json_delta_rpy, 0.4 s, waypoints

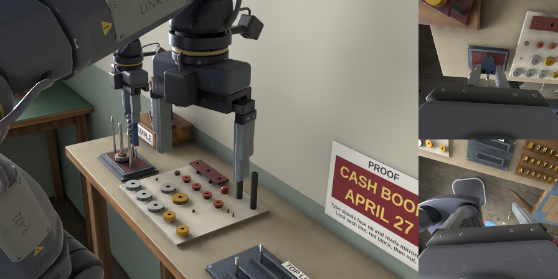R 232 -306 300, 0 0 -100, 0 -100 0, 110. L 588 200 121, 0 0 -100, -32 -95 0, 32. Camera -198 -657 567, 72 56 -41, 62 -79 0

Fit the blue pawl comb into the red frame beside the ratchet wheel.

{"right": {"position": {"x": 0.0, "y": 0.1, "z": 0.0}}, "left": {"position": {"x": -0.5, "y": -1.3, "z": -2.3}, "grip": 0.01}}
